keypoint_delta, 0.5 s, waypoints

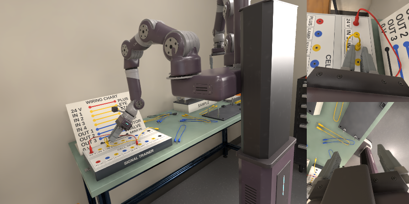R 452 58 1152, 0 100 0, 99 0 -17, 94. L -256 338 782, -66 69 -30, -42 -1 91, 18. Base. Camera 1240, -3 22 98, 99 12 0

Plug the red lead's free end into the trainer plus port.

R501500500500500500500501500 L527410508544536494565538496 B500500500
